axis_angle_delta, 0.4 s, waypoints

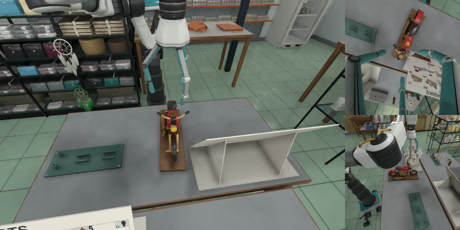R 605 -166 1127, -1 0 -100, 49 87 -1, 110, tips 0 -61 199, 53 31 199, -54 31 200. Base. Camera 967 -351 1411, -64 33 -69, 46 89 0

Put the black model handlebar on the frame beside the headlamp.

done
